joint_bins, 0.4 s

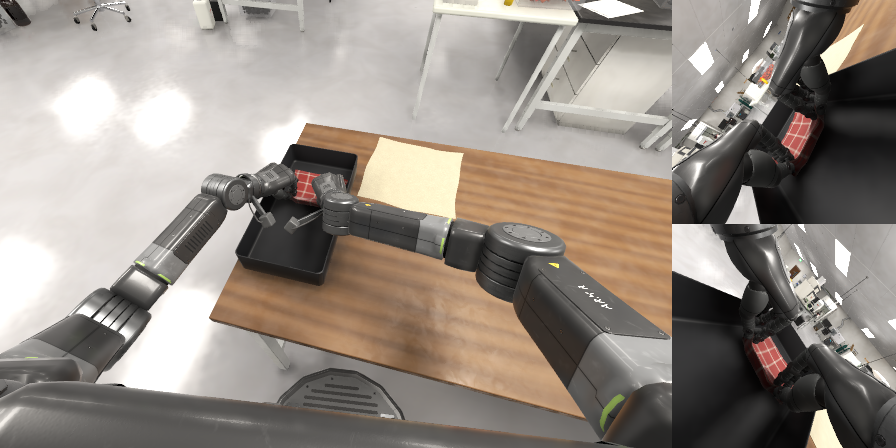R joints 58 5 -91 71 3 -52 68, 567 86 45, 37 -3 -93, 85 42 32, 0, tips 16 41 125, 22 54 127, 5 55 125, -13 47 122, -28 49 109. L joints 27 29 -29 82 50 -38 -29, 582 188 46, 37 -6 -93, -71 63 -32, 0, tips 17 -41 125, 22 -54 127, 7 -52 126, -12 -47 122, -27 -49 110. Torso joints 367. Base. Head 6 54. Camera 67 9 649, 58 6 -82, 10 -100 0

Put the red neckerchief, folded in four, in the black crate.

124 127 127 129 121 126 132 1 128 128 128 128 128 128 128 128 128 128 128 128 128 128 128 125 130 127 130 131 130 126 0 128 128 128 128 128 128 128 128 128 128 128 128 128 128 128 128 128 128 128 128 128
